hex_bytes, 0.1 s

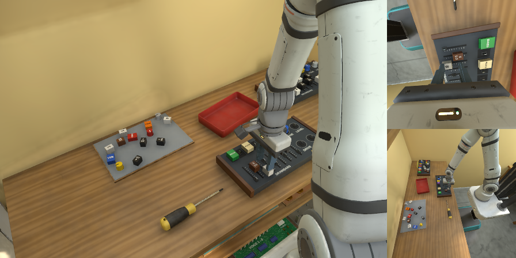R 165 618 555, 0 100 1, -47 -1 88, 33. Base. Camera 1541, -4 66 75, 100 6 0

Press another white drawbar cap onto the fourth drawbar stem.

89F91F7FE7FF7FC9C2B27800800800
